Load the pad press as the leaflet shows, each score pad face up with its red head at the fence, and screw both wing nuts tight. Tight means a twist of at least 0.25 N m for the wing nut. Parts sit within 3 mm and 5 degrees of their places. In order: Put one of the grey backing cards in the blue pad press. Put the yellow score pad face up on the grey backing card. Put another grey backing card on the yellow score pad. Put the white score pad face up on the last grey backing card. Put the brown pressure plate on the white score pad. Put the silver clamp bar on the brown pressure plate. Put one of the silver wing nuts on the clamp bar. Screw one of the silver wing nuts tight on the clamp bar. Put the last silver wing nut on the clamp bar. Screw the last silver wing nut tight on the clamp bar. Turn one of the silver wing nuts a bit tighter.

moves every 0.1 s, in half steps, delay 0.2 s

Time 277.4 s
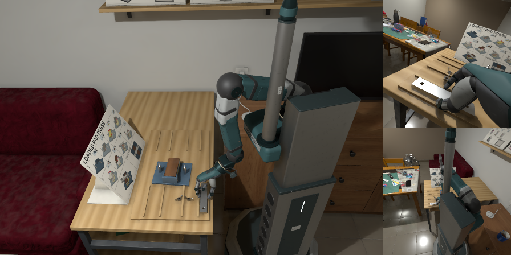C538 R503765463484590459401485505018t516521624i516565624m507543575e529636482

R497504500t500505499i500498500m500500499
R498504501t500511498i501492498m500500497
R501502502t501511497i501490497
R506498500t501507498i501493498m500500497
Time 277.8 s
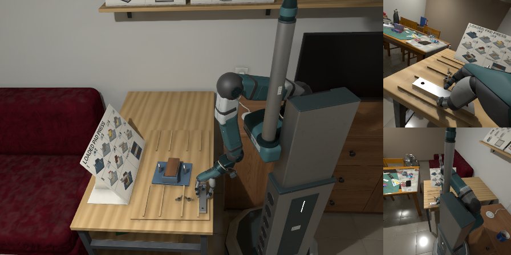C538 R503765463484590459401485505014t515526624i516566625m507543574e529636482

R510500499t500506499i500495499m500500497
R511502498500498500500t500506499i501494499m500500497
R514500498m500500497
R514502498t500506499m500500497
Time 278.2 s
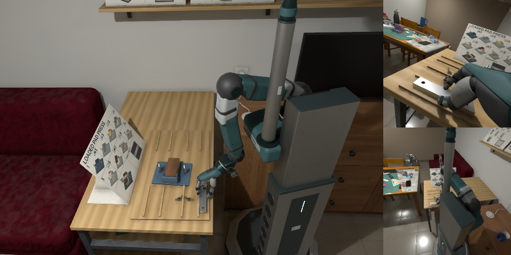C538 R504765463484590459401484504009t516529624i516564625m507543570e529636482

R511502498t500504499i500495498m500500497
R507502499i500494498m500500497
R504502499502500499500t500506499i500492498m500500497
Rt500507498i501491498
